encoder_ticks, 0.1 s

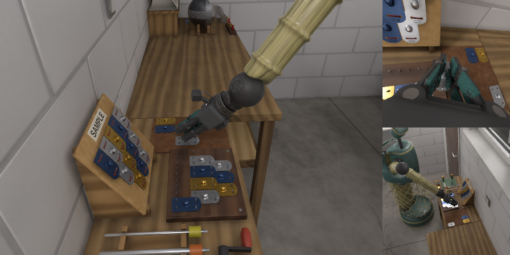R joints 131 30 14 113 7 21 132, 825 -255 93, 69 20 -69, 28 -96 0, 12. Torso joints 620. Base. Camera 405 281 571, 49 -66 -57, -81 -58 -2
3539,2393,2210,3338,2125,2288,3548,12,620,0,0,2048

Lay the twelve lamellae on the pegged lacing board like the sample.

3542,2361,2226,3390,2147,2342,3563,0,621,0,0,2048
